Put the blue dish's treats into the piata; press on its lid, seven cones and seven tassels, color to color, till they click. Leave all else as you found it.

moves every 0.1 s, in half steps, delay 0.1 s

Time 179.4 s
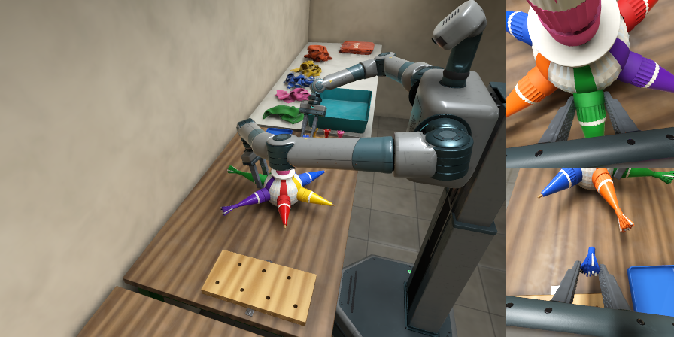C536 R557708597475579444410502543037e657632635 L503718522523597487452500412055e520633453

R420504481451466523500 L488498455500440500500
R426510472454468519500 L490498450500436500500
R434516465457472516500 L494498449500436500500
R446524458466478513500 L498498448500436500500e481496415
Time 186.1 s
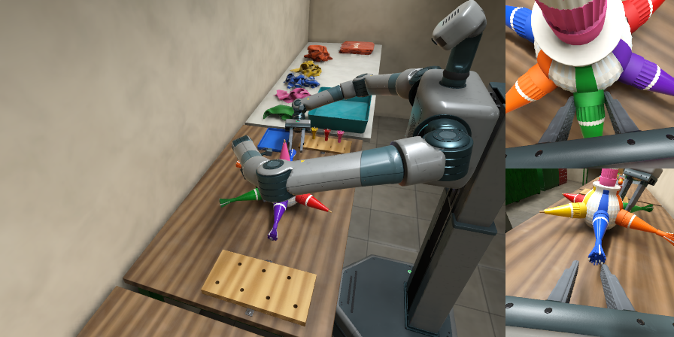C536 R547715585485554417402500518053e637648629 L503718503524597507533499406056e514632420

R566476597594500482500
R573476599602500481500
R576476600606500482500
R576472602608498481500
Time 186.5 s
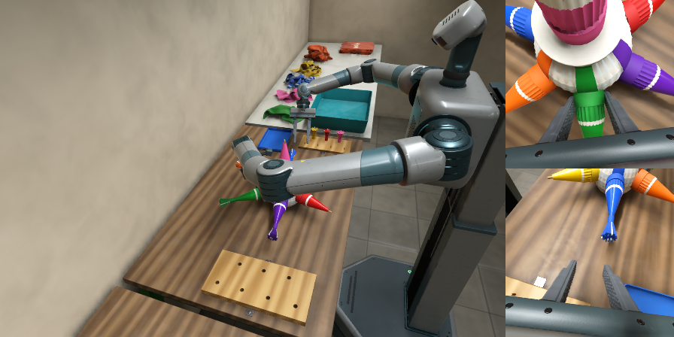C536 R557712600492589454402501518053e646631634 L503718503524597507533499406056e514632420

R575468604610498480500e496448506
R573468605608500481500
R568484607601500484500
R562504603589500486495
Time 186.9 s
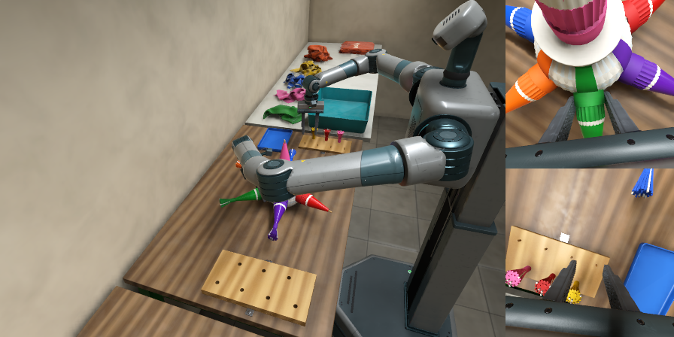C536 R570708618503599513402500518053e647624635 L503718503524597507533499406056e514632420

R547526585562500490500
R529540562
R516540537516500496500
R508528521506500498500
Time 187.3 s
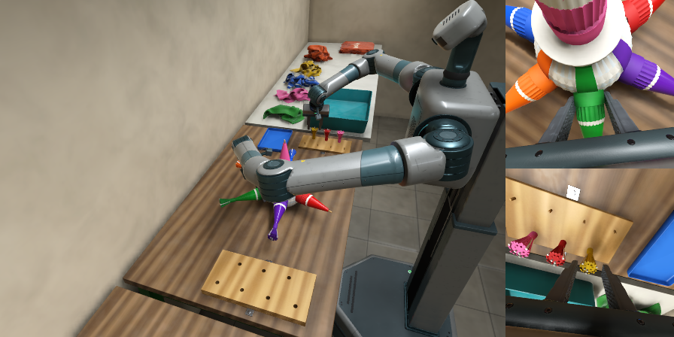C536 R577712631508589545402499518048e645627635 L503718503524597507533499406056e514632420

R505516509
hold
hold
hold
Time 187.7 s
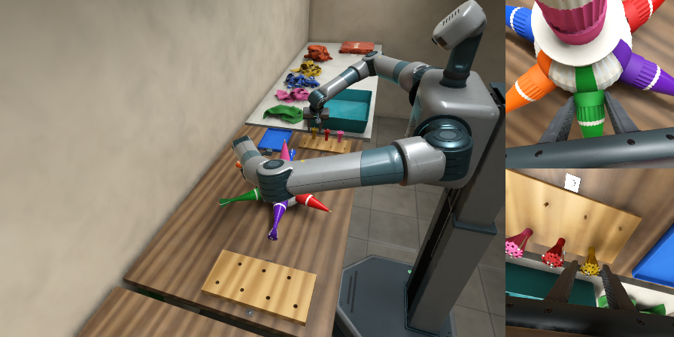C536 R577715633508588546402500518048e645628635 L503718503524597507533499406056e514632420

hold
R501498497500500500495
hold
R501498497500500500495
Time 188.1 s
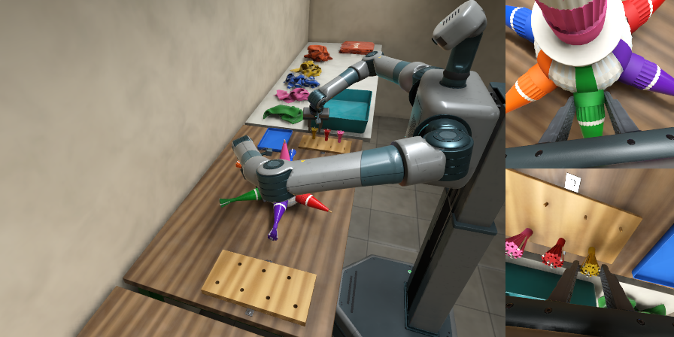C536 R577715633508588546402500518043e645628635 L503718503524597507533499406056e514632420

hold
R502498499500500500495
hold
R502484499 L503498501502494499500
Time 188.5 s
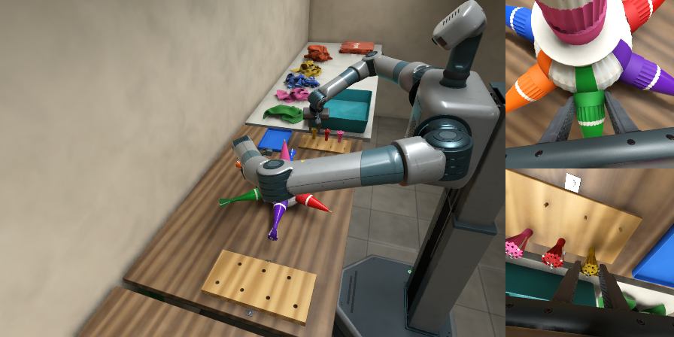C536 R577715633508588546402500518036e645628635 L503718503524597507533499406056e514632420

R502460499 L506498498502488499500
R496442495496500501500 L510498488503474501500
R491438486488500502508 L516498475503458501500
R475454469470500505500 L521498464503444501500
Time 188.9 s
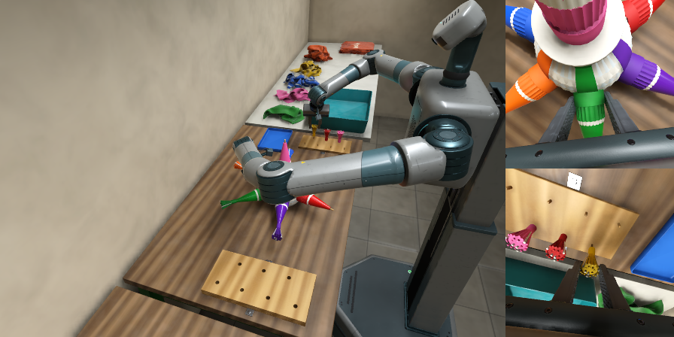C536 R577710633508589545402500518036e646626635 L504718502524597510541499409056e514632418

R454478447445500508500 L527498458503438501500
R436502426424500513500 L533498458502432499500
R424518415410500516500e493508498 L540498459502430499500
R420524410405500520500e482518496 L544498464502430499500
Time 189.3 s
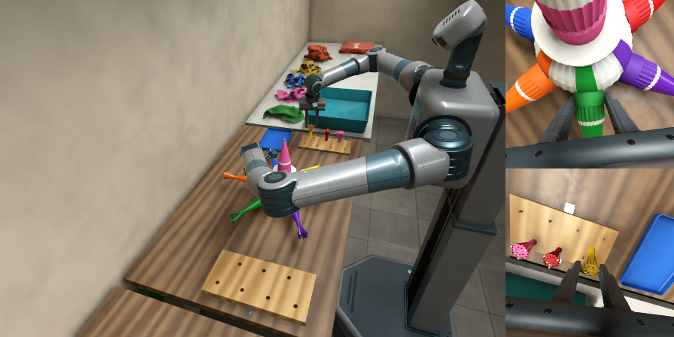C536 R568707622503600509402502517037e647624635 L509718495517597519574500433056e515631402

R415524410403502521500e469534492 L549498467502430499500
R413522411403502521500 L550498473502432499500
R415520410403502521500 L549498477500434500500e509498460
R415520410403502521500 L542498482500444500500e507500472
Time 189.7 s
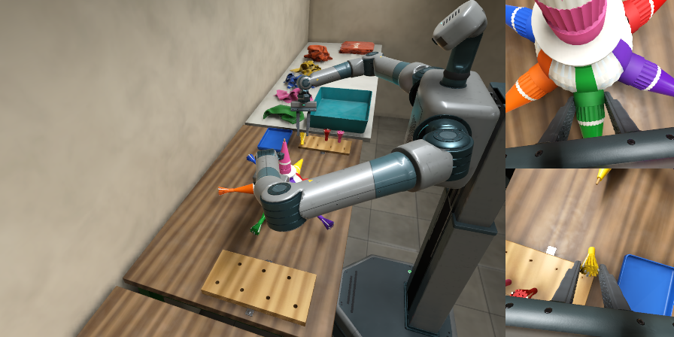C536 R554712608494589455401501517037e641631634 L517718490508597524595500467056e517631391

R417518409405504520500 L532498488500458500500e504502483
R425516408415504517500 L521498492500474500500e503506490
R437512406433502514500 Le501504497
R457508418455502510500
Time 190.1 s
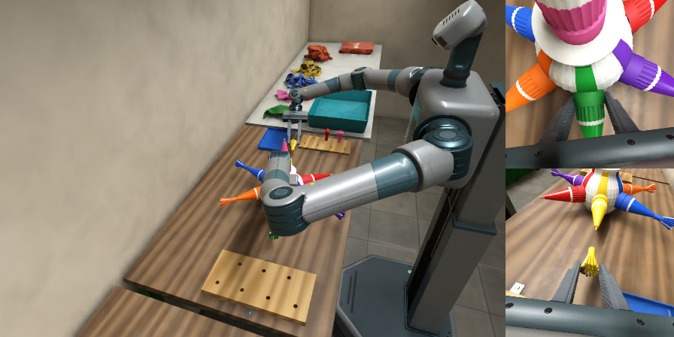C536 R542715593486556418402501517037e629648626 L521718489503597525599500485056e517631389

R475504439
R489500464
R497498482
hold
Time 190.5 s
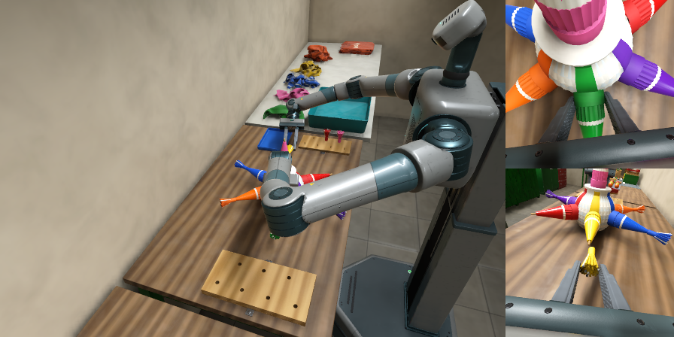C536 R538716586484547413402500518037e626653624 L521718489503597525599500486056e517631389

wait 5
R500498496
hold
hold
R506496493
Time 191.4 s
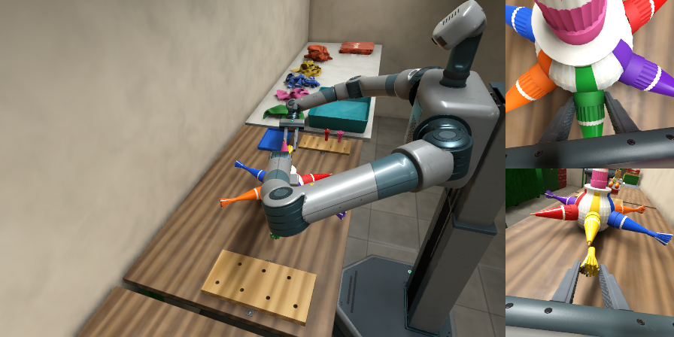C536 R538716585484547413402500518037e626653624 L521718489503597525599500486056e517631389

R510496492
R512498491
R512498491500502500500
R506498487
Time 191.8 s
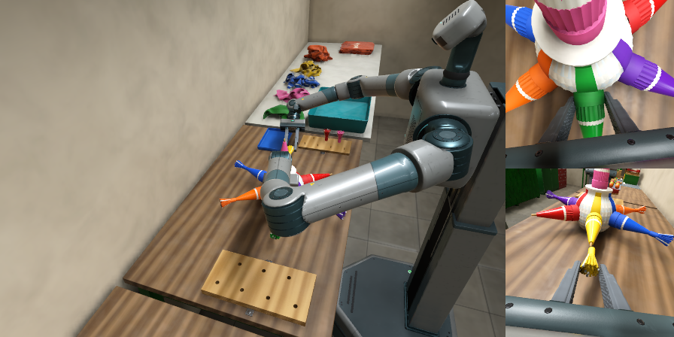C536 R539716584484547413402500518037e627652624 L521718489503597525599500486056e517631389

R502498482
R498498477
R497496474
R497496480
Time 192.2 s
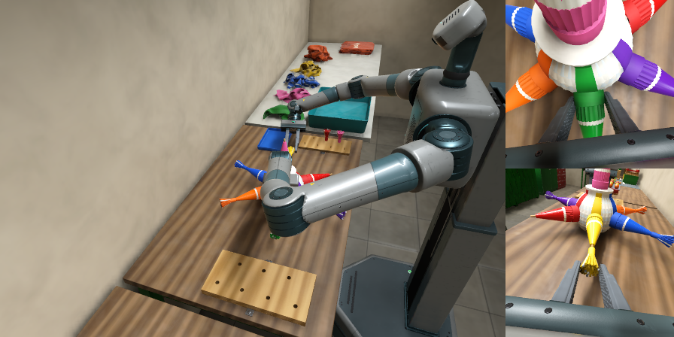C536 R539716581483547413402500519037e629653625 L521718489503597525599500486056e517631389

hold
R502498493
hold
hold
hold
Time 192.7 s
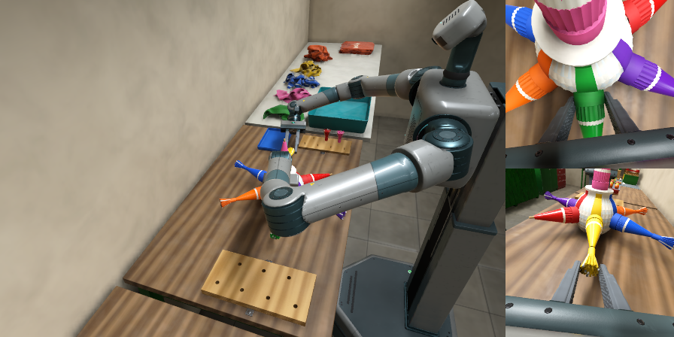C536 R539716580483547413402500519037e629653625 L521718489503597525599500486056e517631389

R500498494
R498498490500500500510
R500498487500500500507
hold
R500496496
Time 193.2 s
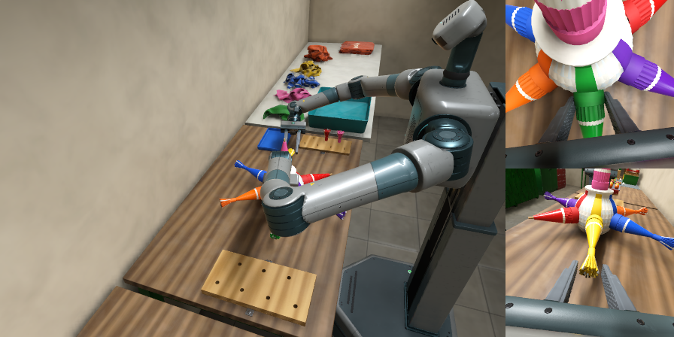C536 R539716579484547413402500519044e629653624 L521718489503597525599500486056e517631389

R503498503
R506500528
R516504548
R535504538
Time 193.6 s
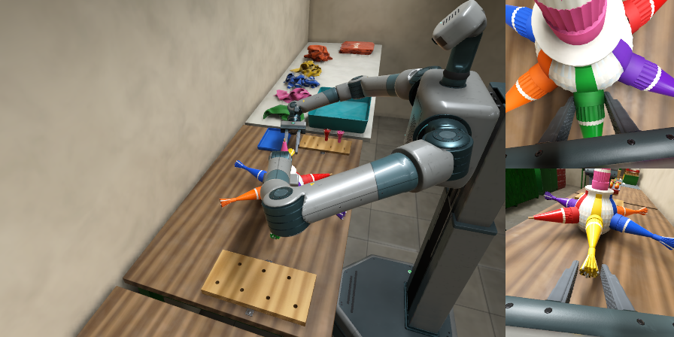C536 R539716581483547413402500519044e629653624 L521718489503597525599500486056e517631389

R553502510
R544498481
R523498466
R504496458
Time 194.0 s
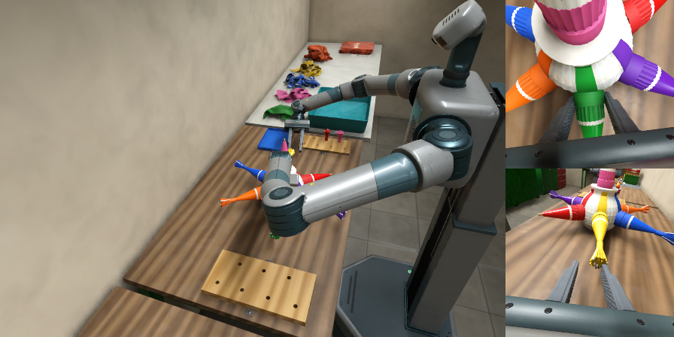C536 R546717583483547413402500519044e635652627 L521718489503597525599500486056e517631389

R495498459
R497498463
R498498473
R502498493
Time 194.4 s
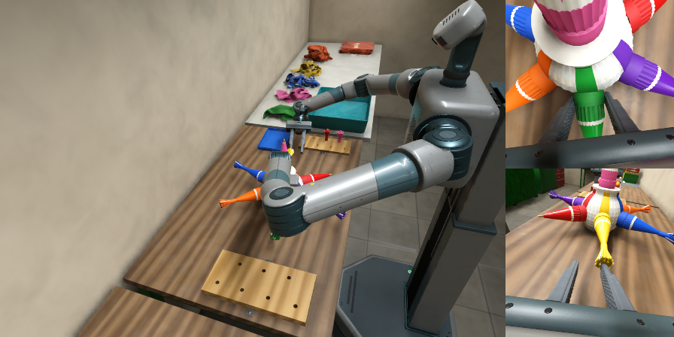C536 R546717580482548414402500521044e637652627 L521718487503597524599500487056e517631388

R505498509
R505498513
hold
hold
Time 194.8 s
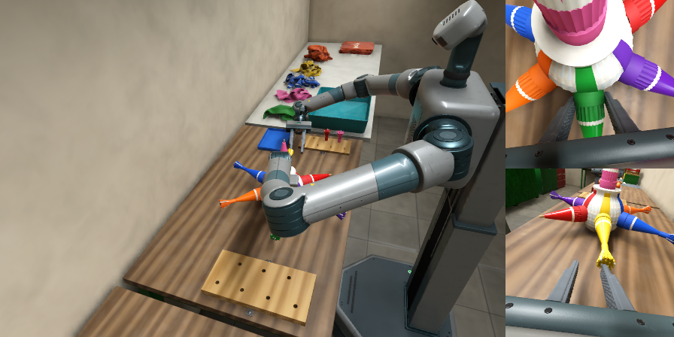C536 R546717581483547413402500519044e636653626 L521718487503597525599500487056e517631389

hold
hold
hold
hold
hold
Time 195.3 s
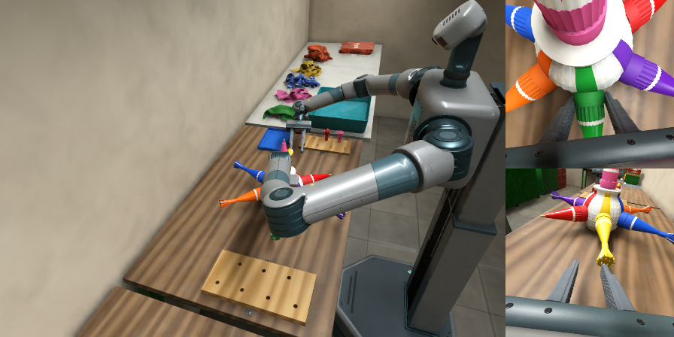C536 R546716582483547413402500519044e636653626 L521718487503597525599500487056e517631389

R503500501
hold
hold
R503498501
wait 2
R508492516508500499500
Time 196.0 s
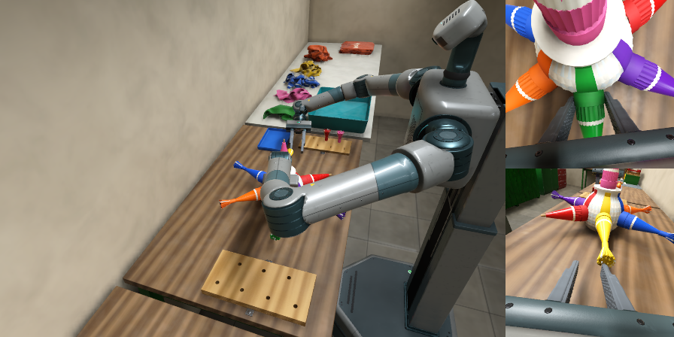C536 R547717582483547413402500519044e636653627 L521718488503597525599500487056e517631389

R516484532520500497509
R537478554541504491500e542428533
R558476570562506488500e567402541
R580478577579508483500
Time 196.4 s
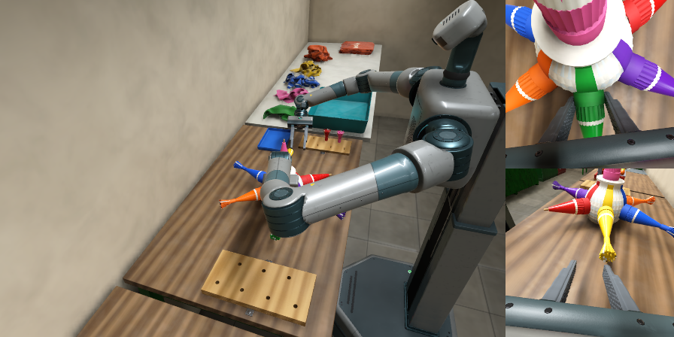C536 R551714590485564424402501520053e642643631 L521718488503597525599500487056e517631389

R592480575589508480500
R596480573592508478500
R596478573592510477500
R596476575593510476500
